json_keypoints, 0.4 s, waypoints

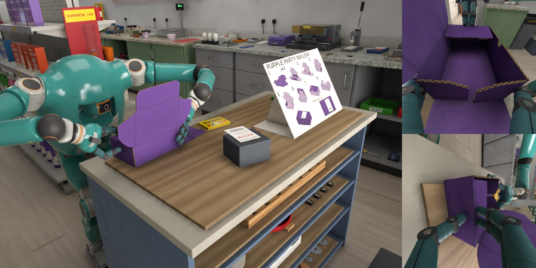R 524 -98 79, -9 82 -56, -5 56 83, 17, tips 0 -14 144, 12 20 147, -12 20 147. L 508 100 46, 3 -86 -52, -100 -4 0, 126, tips 0 83 141, 12 -82 142, -12 -80 143. Base. Camera 1403 -489 513, -69 59 -41, 67 74 -5
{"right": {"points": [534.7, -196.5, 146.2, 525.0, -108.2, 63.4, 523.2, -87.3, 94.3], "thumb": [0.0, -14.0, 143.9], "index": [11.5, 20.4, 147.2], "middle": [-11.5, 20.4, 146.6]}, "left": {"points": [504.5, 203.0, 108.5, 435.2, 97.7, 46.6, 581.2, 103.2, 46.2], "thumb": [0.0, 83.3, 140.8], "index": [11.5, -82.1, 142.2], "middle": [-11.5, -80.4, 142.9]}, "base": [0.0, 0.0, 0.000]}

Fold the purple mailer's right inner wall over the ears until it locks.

{"right": {"points": [534.4, -196.6, 134.9, 523.9, -104.4, 58.0, 522.9, -91.8, 76.5], "thumb": [0.0, -11.7, 143.7], "index": [11.5, 12.1, 145.1], "middle": [-11.5, 14.1, 145.6]}, "left": {"points": [505.1, 202.9, 108.0, 436.4, 97.6, 46.2, 581.1, 103.0, 45.6], "thumb": [0.0, 74.9, 144.7], "index": [11.5, -74.1, 146.2], "middle": [-11.5, -74.4, 145.9]}}
